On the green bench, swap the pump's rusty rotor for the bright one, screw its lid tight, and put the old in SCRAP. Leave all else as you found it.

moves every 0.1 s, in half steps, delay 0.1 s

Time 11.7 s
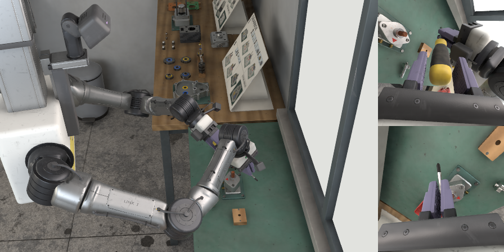C538 R534787546531595509432528432005e478761474 L513771560569557455527423442044e434779638

L509506495
hold
hold
L500500502502500500460
L500500500502500500460
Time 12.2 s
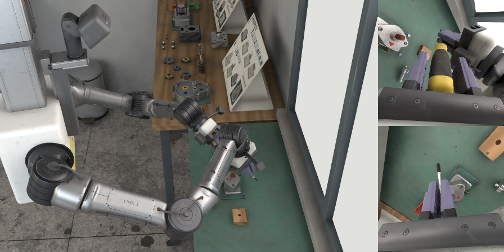C538 R534787546531595509432528432005e478761474 L515773559569557456527423442044e434780636

L500500500500500500460
hold
hold
L500500500500500500465
hold
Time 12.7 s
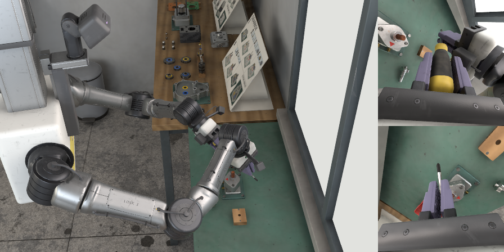C538 R534787546531595509432528432005e478761474 L515773559569557456527423442029e434780636

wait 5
R500500500500500500525 L502498500504502502500
L502498498510504505500
R505492494 L505496494517508510500
R507482487 L507494493525510513500e534464485
R510470477500498498500 L509492493529514515500
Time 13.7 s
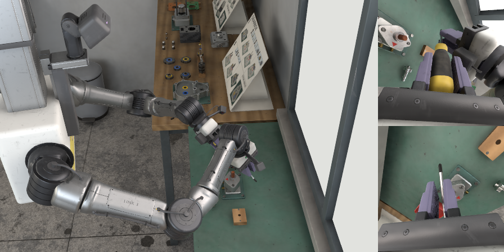C538 R534787546530595509432528432016e478761474 L515773559566562458528428436029e437776636

R507466471500494498511 L509492491528516517500
R499472474502484496500 L509492493528516519500
R490484483503476492500 L507492493528518519500
R481496488505468488500 L507492493528518519500
R477502492505464486500 L507492493526518519500
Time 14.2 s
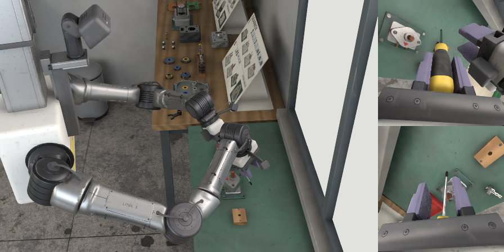C538 R534779540533593515443532425036e478759465 L518771557547583469526454415029e449761629

R475504491504464484500 L507492491526520519500
R477502494504464484500 L507492491524520521500
R476504496504464484500 L509490493524520521500
R474502495504464482500 L507490495524522521500
R475504493502464480500 L507490493522522522500
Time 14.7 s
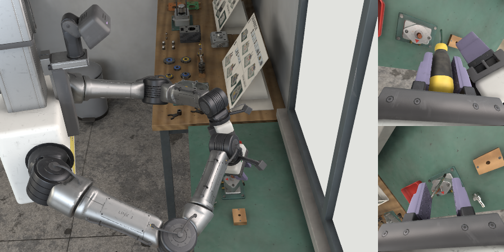C538 R528780538539587530475541412036e474762453 L520769554527595483516478404029e456749619

R475504491502466480500 L507492493520522524500
R475502493502466478500 L507490493520522524500
R475502493502466478500 L507492493518520522500
R475502493500468478500 L505500494514516518500
R475504493500468476500 L502508496509512513500
